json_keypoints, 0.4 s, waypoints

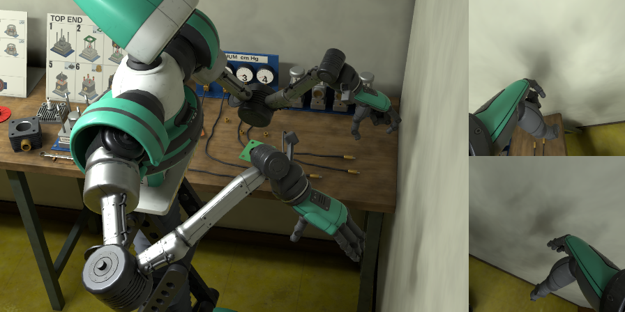R 444 -279 422, 0 0 -100, 100 0 0, 96, tips 15 -12 123, 21 106 124, 4 106 125, -13 107 122, -28 104 102. L 503 179 336, 6 -4 -100, -95 -31 -4, 42, tips 15 -6 122, 15 -82 115, 6 -44 74, -10 -41 66, -21 -39 60. Base. Camera 524 -1168 1382, -21 74 -64, 97 24 -4
{"right": {"points": [444.4, -279.3, 542.3, 386.4, -279.3, 422.3, 502.4, -279.2, 422.3], "thumb": [14.9, -12.0, 123.1], "index": [21.1, 105.6, 124.2], "middle": [3.9, 106.3, 125.3], "ring": [-12.6, 106.7, 121.6], "little": [-28.2, 104.3, 102.2]}, "left": {"points": [495.4, 184.8, 455.7, 473.2, 169.9, 334.6, 532.3, 189.0, 337.4], "thumb": [15.5, -5.6, 122.4], "index": [15.4, -81.8, 115.1], "middle": [6.0, -43.7, 74.2], "ring": [-9.7, -40.5, 66.4], "little": [-21.5, -38.8, 59.7]}, "base": [0.0, 0.0, 0.000]}

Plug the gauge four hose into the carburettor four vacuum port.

{"right": {"points": [444.6, -280.5, 542.3, 386.6, -280.4, 422.3, 502.6, -280.3, 422.3]}, "left": {"points": [455.1, 255.6, 397.2, 455.4, 237.4, 277.1, 485.2, 259.7, 279.6], "thumb": [16.9, -24.5, 106.3], "index": [16.9, -68.1, 107.4], "middle": [6.0, -43.6, 74.1], "ring": [-9.7, -40.7, 66.3], "little": [-20.6, -38.6, 59.2]}, "base": [0.1, -0.1, 0.000]}
